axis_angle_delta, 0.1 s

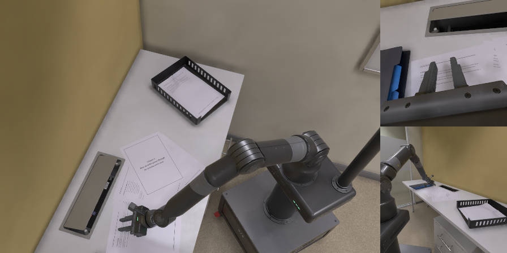R 851 -128 57, 67 -41 -62, -52 -85 1, 29. Camera 917 447 1599, -29 -47 -83, -88 47 4

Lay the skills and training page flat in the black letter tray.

position: 2.3 -1.4 -2.0; rotation: -0.05 -0.87 0.49 0.1
